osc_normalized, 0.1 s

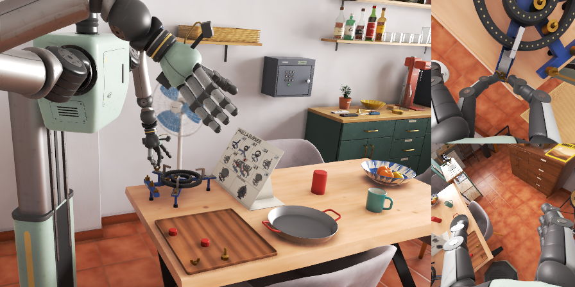R 495 -411 642, 79 9 -60, -4 -98 -19, 126, tips 0 -75 145, 23 74 147, 0 74 147, -23 74 147. L 119 616 111, 22 -12 -97, -27 -96 6, 14, tips 0 17 145, 23 -102 129, 0 -15 146, -23 -102 129. Base. Camera 538 -1171 789, -7 95 -29, 99 10 6

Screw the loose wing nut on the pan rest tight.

[0.002, 0.002, 0.000, 0.000, 0.000, 0.000, -1.00, 0.000, 0.000, 0.000, 0.000, 0.000, 0.000, 0.000, 0.000, 0.000, 0.000, 0.000, 0.000, -0.001, 0.002, -0.007, 0.068, -0.032, -0.294, 0.75, 0.000, 0.000, 0.000, 0.000, 0.000, 0.000, 0.000, 0.000, 0.000, 0.000, 0.000, 0.000, 0.000, 0.000, 0.000]
